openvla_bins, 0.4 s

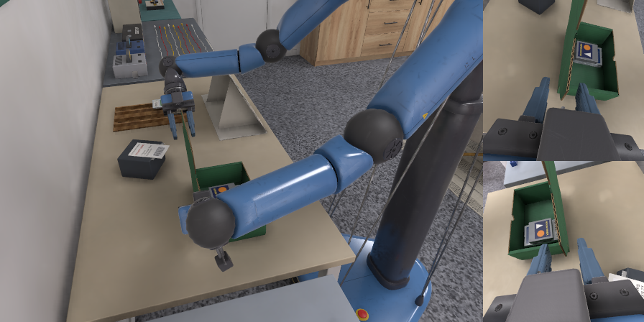R -171 -83 1007, 23 94 -26, -97 18 -18, 42. L -85 108 738, -17 6 98, 97 -18 18, 42. Base. Camera 1492, -1 -81 -58

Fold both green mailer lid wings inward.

133 148 123 128 128 127 6 124 129 150 128 128 127 6 128 128 128
